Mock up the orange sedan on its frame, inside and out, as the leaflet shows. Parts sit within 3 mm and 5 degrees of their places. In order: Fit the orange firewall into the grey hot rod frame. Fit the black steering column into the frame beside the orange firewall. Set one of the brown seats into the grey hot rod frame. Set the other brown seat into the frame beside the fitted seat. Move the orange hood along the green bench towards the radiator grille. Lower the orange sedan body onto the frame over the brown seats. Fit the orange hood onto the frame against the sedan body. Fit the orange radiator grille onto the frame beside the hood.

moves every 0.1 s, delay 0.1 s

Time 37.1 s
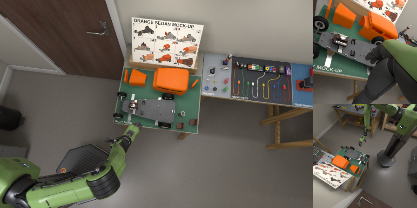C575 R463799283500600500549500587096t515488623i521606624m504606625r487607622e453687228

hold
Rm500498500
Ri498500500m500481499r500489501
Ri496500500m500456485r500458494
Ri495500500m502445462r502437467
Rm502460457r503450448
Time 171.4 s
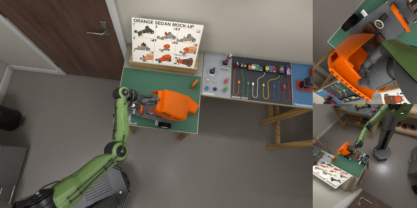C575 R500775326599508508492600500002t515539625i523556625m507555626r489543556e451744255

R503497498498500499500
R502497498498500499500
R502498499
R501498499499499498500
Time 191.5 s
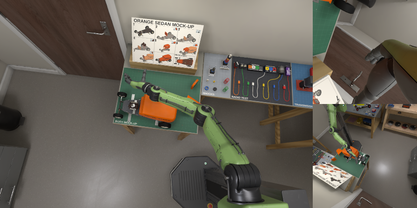C575 R469787373483524596407528476096t515488623i521604625m504606625r488607622e560747299

R520499503498482503500
R523503499497482500500
R525505498496482498500
R528507498496483496500
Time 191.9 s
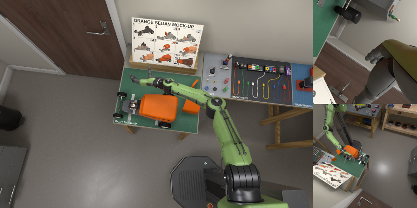C575 R478786374454526585417522449096t515488623i521604625m504606625r488607622e573735307

R532508498495483495500
R536509497495483494500
R540508497495484493500
R544507497494485492500
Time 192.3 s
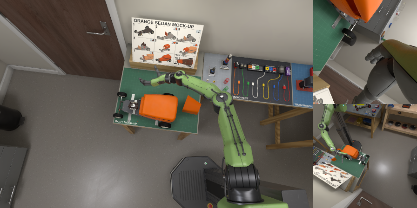C575 R491790372437535569434523428096t515488623i521604625m504606625r488607622e578728310

R548505496493485492500
R550504494493486492500
R551503492493487493500
R551502491493488493500
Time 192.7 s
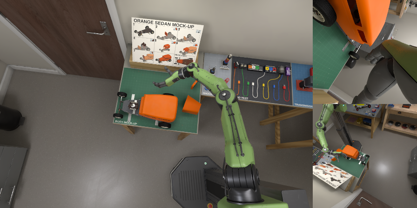C575 R509793370430548552452522415096t515488623i521604625m504606625r488607622e581725311

R551502489493489493500
R550503486492490494500
R549505483491492495500
R546509479491493496500
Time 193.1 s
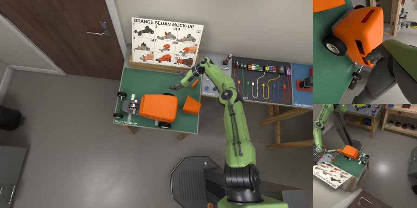C575 R533794364428561532470515406096t515488623i521604625m504606625r488607622e586724311

R543513476491494497500
R538518471491495499500
R533522468491497500500
R528525464491498501500
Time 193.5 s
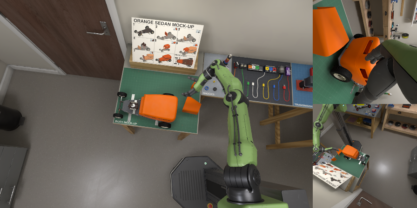C575 R549800354428566519478504403096t515488623i521604625m504606625r488607622e592726310

R524525462491499501500
R523524460491499501500
R523521462491499500500
R521518472494501498500
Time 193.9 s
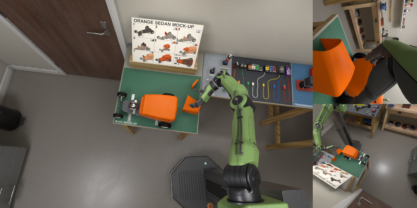C575 R561812336426567508480489403096t515488623i521604625m504606625r488607622e603732305

R516515483498502497500
R509509492499502498500
hold
R500500500500500499500
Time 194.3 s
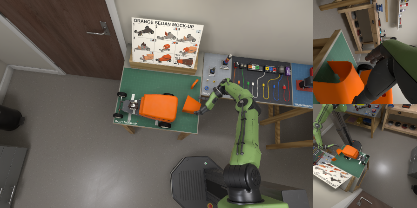C575 R567817329428569507477486404096t515488623i521604625m504606625r488607622e607733303

hold
hold
hold
hold
hold
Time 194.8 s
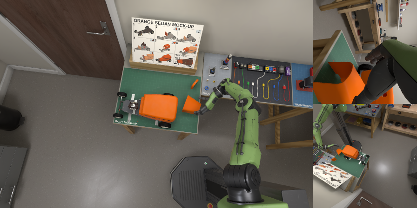C575 R567817329429570507477486404096t515488623i521604625m504606625r488607622e607732303

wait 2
R495509500503503499500
R490518501505505498500
R490521501506506498500
R491519502506506498500
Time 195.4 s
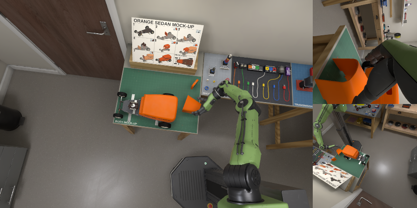C575 R565822330430570514472491404096t515488623i521604625m504606625r488607622e607733302

R493516502505506498500
R495512501503505498500
R498507500502503499500
hold
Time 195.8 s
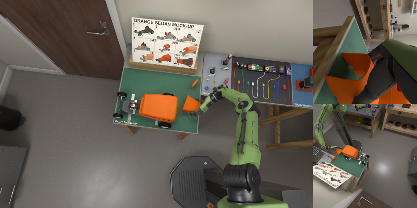C575 R562829331434571524465498406096t515488623i521604625m504606625r488607622e608736301

hold
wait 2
Rt500504501i500496501m500496500r500496500
Ri500495501m500495500r500495500
Rt500504501i500497500m500495500r500495500
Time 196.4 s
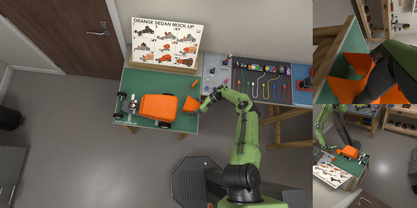C575 R562829331434571524465498406096t515490624i521600626m504604625r488604622e608736301

Rt500506500i500501499m500495500r500495500
Rt500506500m500495500r500495500
Rt499500500i500508498m500495500r500495500
Rm500495500r500495500
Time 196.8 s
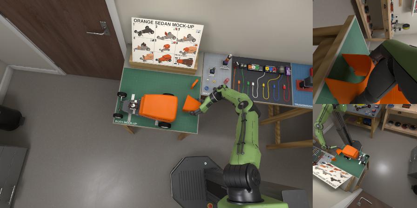C575 R562829331434571524465498406088t515495624i521598627m504597625r488597622e608736301

Rm500495500r500495500
Rm500495500r500495500
Rt500503501m501500500r499500500
Rt500511502i500496501m500499500r500502500
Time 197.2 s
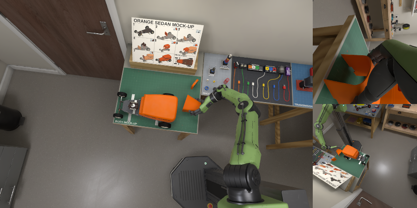C575 R562829331434571524465498406091t515492624i521603625m504593625r488592622e608736301

Rt501520503i500491503m500497500r500502500
Rt501522502i500490503m500493500
Rt501518501m500489499r500496500
Rr500495500
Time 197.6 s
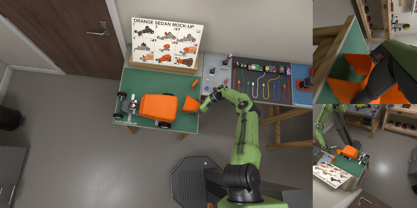C575 R562829331434571524465498406083t515499625i521597627m504596625r487595621e608736301

Rm500489500
Rr500499500
Rt500519502i500497501m500491500r500501500
hold
Rr501499501
Rt501518501r501497501
Rt501517501r501495500
hold
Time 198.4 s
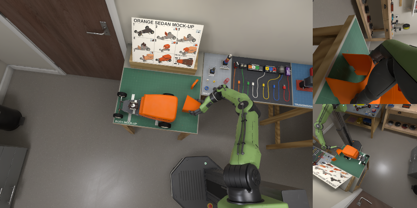C575 R562829331434571524465498406082t515498625i521595627m504595625r487594622e608736301

R500494501498498500500
R501484503496496501500r500499500
R501474503492494501500
R502468499486494500500t498517501
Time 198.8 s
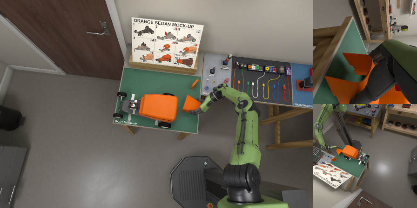C575 R562826331433571520468496406082t516498625i521595627m504595625r488593621e607735302

R501466496483495498500t498518501m501489500r500497501
R501469493483495496500
R500472492483496495500
R499474492483496494500
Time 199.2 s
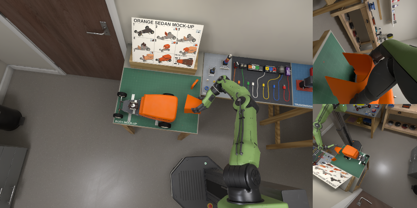C575 R563812329434575498475475407082t516498625i521595627m504595626r487593622e603730305

R497475491484496492500t497517501
R497477491485496491500
R496479491485496490500
R496480490486496489500
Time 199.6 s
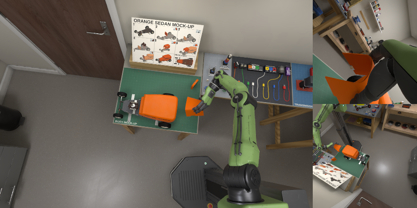C575 R562802325443579476476456413082t515498625i521595627m504595626r487593622e599726308

R495480490486496488500
R495481490487496488500
R495482489488495487500
R495483489489495487500
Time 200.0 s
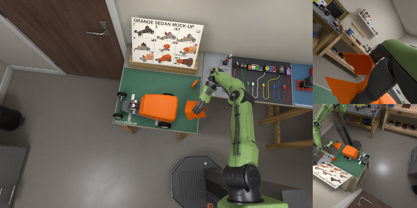C575 R561794320459581457472444422082t515498625i521595627m504595626r487593622e594721311

R494483488489495487500
R494483487489495486500
R495483487489494486500
R495484486490494486500
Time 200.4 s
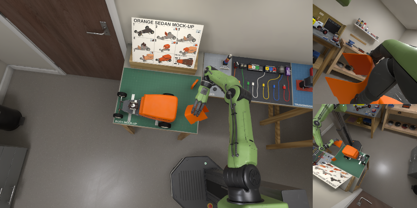C575 R559786314483577439464438431082t515498625i521595627m504595626r487593622e588716313

R495484485490493487500
R495484484490493487500
R495484484490493487500
R496485484490493488500
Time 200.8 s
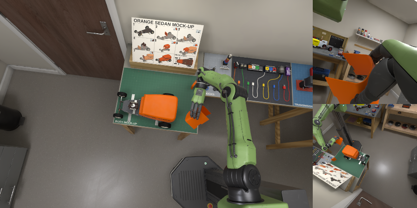C575 R558779307504569427458435436082t515498625i521595627m504595626r487593622e582712314

R498489488493495492500
R499495494497498496500
R500498499
hold
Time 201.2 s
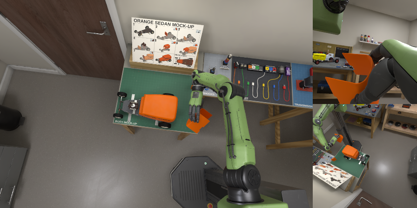C575 R558775303515562423455435439082t515498625i521595627m504595626r487593622e580711314

hold
hold
B501500500
B507500500
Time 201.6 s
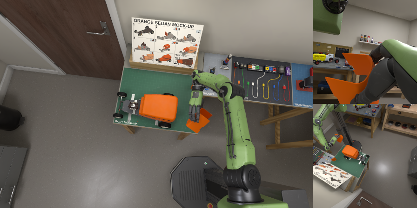C575 R558775303515561423455434439082t515498625i521595627m504595626r487593622e580711314

R500500499500500500500 B518500500
B532500501
B544500501
B554500501
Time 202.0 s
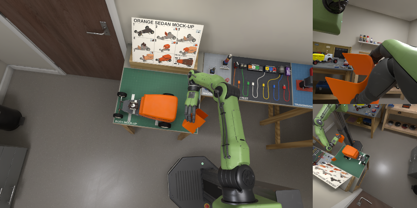C575 R549775303515561422456434439082t515498625i521595627m504595626r487593622e573711314

B560500501
B563500501
Rt500517501m499489499r501497500 B562500500
B560500500
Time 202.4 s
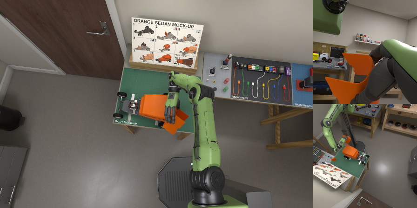C575 R522775302516561423456434439082t515498625i521595627m504595626r487593622e548711313

B555500500
B546500501
B535500500
B522500500
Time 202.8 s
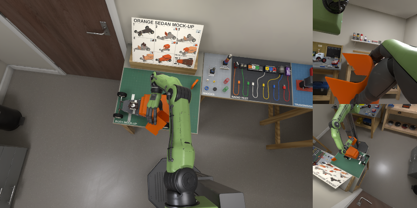C575 R497775300516561423455435439082t515498625i521595627m503595625r488592622e521711312

B509500501
B501500511
B499500528
B500500544
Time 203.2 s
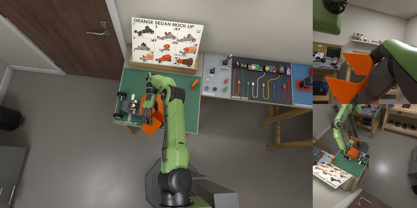C575 R494775300517561423457434438082t515498625i521595627m503595625r488592622e517711311

R495499499 B500500550
B500500543
Rt498518501i500498500m501490500 B500500525
R504500500
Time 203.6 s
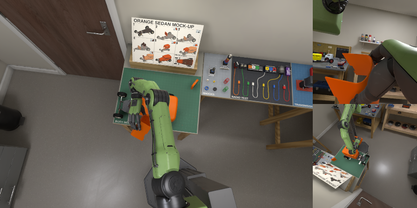C575 R478775293528561426465435433082t515498625i521595627m503595625r488592622e501711308

R505500501
hold
hold
hold
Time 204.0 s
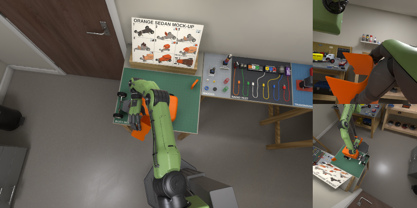C575 R479775293527561426465434433082t515498625i521594627m504595626r488593622e499711307

hold
hold
hold
hold
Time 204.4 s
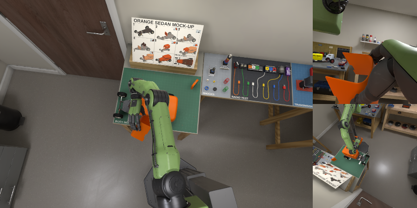C575 R479775293527561426465434433082t515498625i521594627m504595626r488593622e499711307

hold
R490508503506504503500
R480517508512508505500
R474521511514511507500
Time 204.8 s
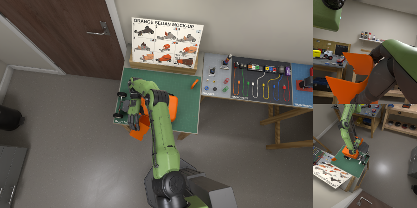C575 R475778295521568430464439430082t515498625i521594627m504595626r488593622e500712307

R472522512515511507500
R471522513515512507500
R470520514514512507500
R470519515514513506500
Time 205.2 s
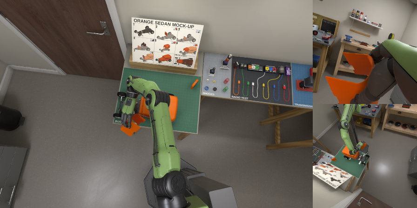C575 R461788301503583444457450425082t515498625i521594627m504595626r488593622e500714307

R469518517514513506500
R469516519513514507500
R469514520513514507500
R470513521512514506500
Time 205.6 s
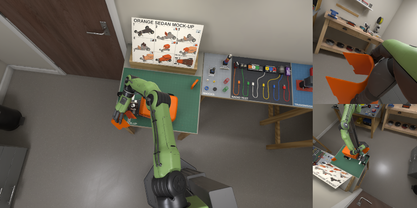C575 R449795308487591460447459425082t515498625i521594627m504595626r488593622e501715307

R470511523512514505500
R471509524512515506500
R471507526511515506500
R473506527511516505500
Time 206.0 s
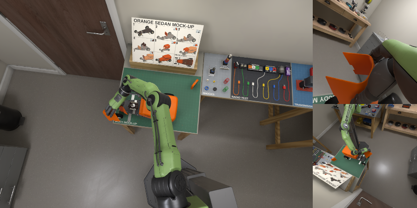C575 R436799319473594480435467432082t515498625i521594627m504595626r488593622e501718306

R474505528511516505500
R476503528510516505500
R477501529509516505500
R479500531509517505500
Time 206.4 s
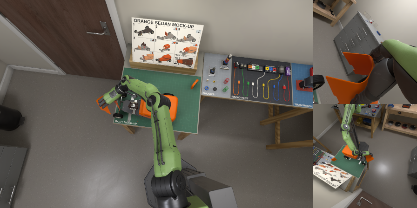C575 R424801333464593505420472446082t515498625i521594627m504595626r488593622e501721306

R481499531509517505500
R483497531508517504500
R485496531508518504500t498516501m500488499r500496500
R488495532508518504500
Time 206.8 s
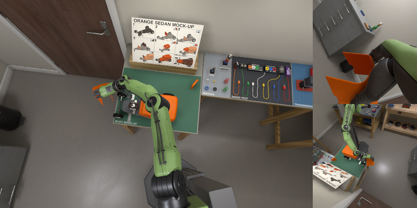C575 R417800346462590523412472462082t515498625i521594627m504595626r488593622e500724305

R491494532507518503500
R493493531506518503500
R495493530506518502500m500489500r500498500
R498494529506519502500
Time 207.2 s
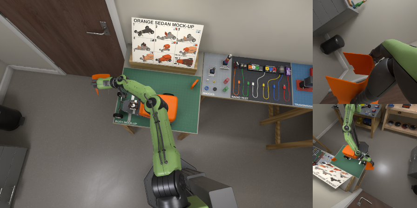C575 R414797360467585541406471485082t515498625i521594627m504595625r487592622e498726304

R500494526505518502500
R501496516503511501500i500498501m501488500r501496500
hold
hold
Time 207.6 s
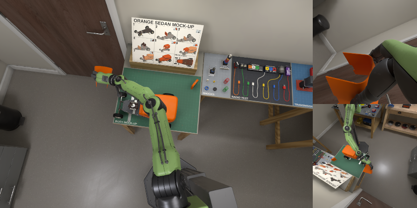C575 R414795370475582551405470502082t515498625i521595627m504595626r487592622e497728303

Rr500498500
R500499501500501500500
R502496510502508501500
R504493519503515501500
R507493521503519501500
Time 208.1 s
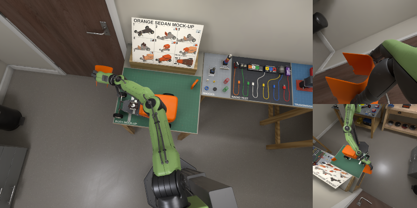C575 R415794373479581554405469509082t515498625i521595627m504595626r487592622e496728302

R510495520503520500500
R511494519503519500500
R513495517503519501500
R515495514503519501500
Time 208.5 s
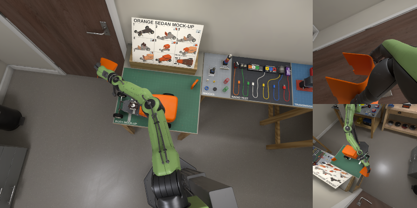C575 R420791382495579562412467534082t514498625i521595627m504595626r487592622e495729302

R517496511503519501500
R517496508503519501500
R518498506503519501500
R518499504503519500500
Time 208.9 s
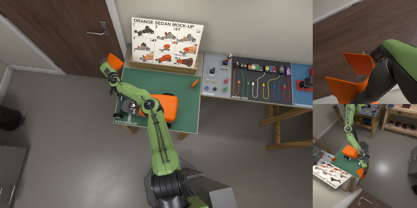C575 R427790386510577563424465554082t514498625i521595627m504595626r487592622e494730301

R518500501503519500500
R517500499501520499500t500517501m500489499r501499501
R518499497500520498500
R518500495499519497500r500498500
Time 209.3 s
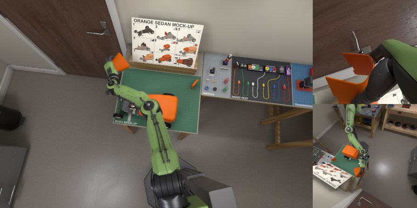C575 R436790387528575560442463573082t515498625i521595627m504595626r487592622e492733300

R518500493498519497500
R518501490497519497500
R518501488496519498500
R517501486496519498500
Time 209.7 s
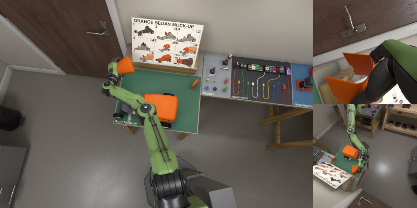C575 R445791383548576545467468589082t515497625i521595627m504594626r487591622e486737297

R517501484495519497500
R516501481495518497500
R515501478495518497500
R514500476494519497500
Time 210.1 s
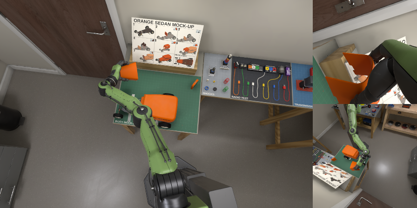C575 R452792376559576527489475596082t515497625i521595627m504594626r487591622e482738295

R513500474493519498500
R510499474493517498500
R507499477494514498500
R504498486496509499500
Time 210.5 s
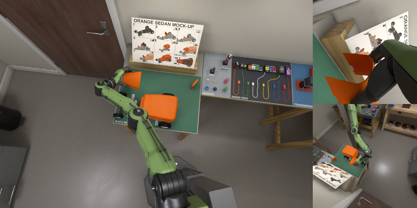C575 R457792365565576502515484598082t515497625i521595627m504594626r487591622e476738292

R502499494
hold
hold
hold
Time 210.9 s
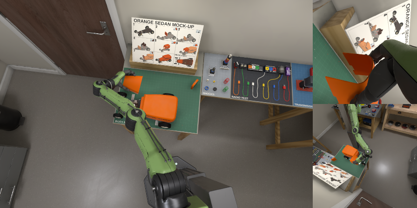C575 R458792361566575494522488597082t515497625i521595627m504594626r487591622e474737291

Rt498517501r501499501
R501499500
hold
hold
hold
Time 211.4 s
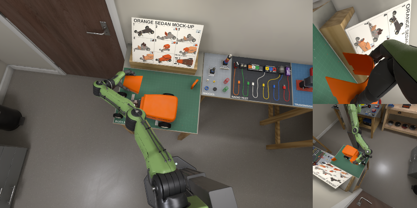C575 R458792361566575494522487597083t515497625i521595627m504594626r488592622e474737291

R500502500
R500507500e501508500
R500512499e501514500
R500512500e501514500
R500506500
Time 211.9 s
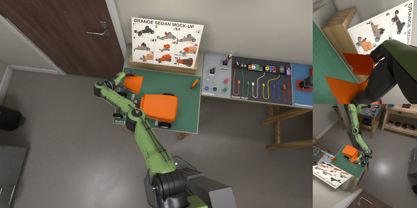C575 R458795361566575495522487597083t515497625i521595627m504594626r488592622e474740291

hold
hold
hold
hold
